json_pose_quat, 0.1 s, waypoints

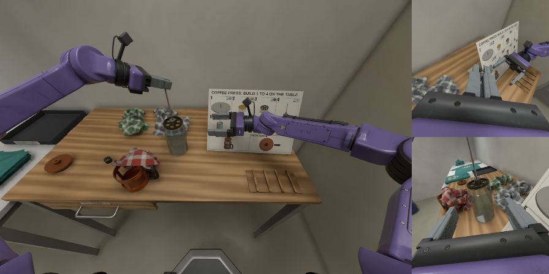R 568 -29 1041, 19 97 -17, 98 -19 0, 94. L 599 137 1196, 52 -73 -44, -82 -58 0, 9. Base. Head 0 45. Camera 132 0 1403, 71 0 -71, 0 -100 0
{"right": {"position": [0.568, -0.029, 1.041], "rotation": [0.411, -0.591, -0.487, -0.495], "gripper": 0.094}, "left": {"position": [0.599, 0.137, 1.196], "rotation": [0.244, 0.753, -0.391, 0.470], "gripper": 0.009}, "base": [0.000, 0.000, 0.000], "head": [0.001, 0.787]}

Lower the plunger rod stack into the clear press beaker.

{"right": {"position": [0.568, -0.030, 1.040]}, "left": {"position": [0.599, 0.137, 1.195], "rotation": [0.246, 0.753, -0.392, 0.467], "gripper": 0.000}, "head": [0.019, 0.780]}
